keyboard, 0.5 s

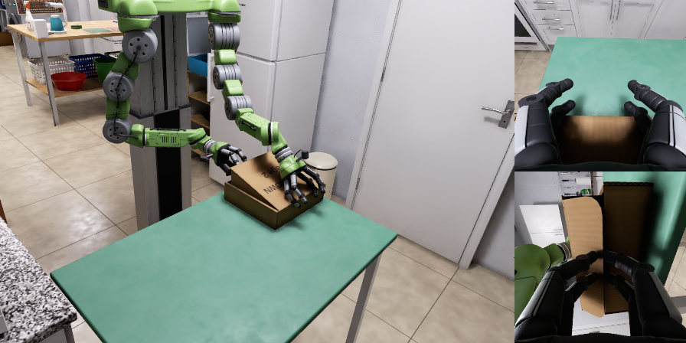R -10 667 1247, 73 10 -67, -7 99 7, 5, tips 18 -10 147, 18 11 146, -18 11 146, -18 -10 146. L 225 666 1067, 57 63 -53, -68 0 -73, 79, tips 19 48 147, 18 -48 147, -18 -48 146, -18 47 146. Base. Camera 747, 4 48 88, 100 -7 0

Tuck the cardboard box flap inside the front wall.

R> d5 r12 s5 k2 l1 x3 index 0 -1 1 ring 0 -2 1 L> w1
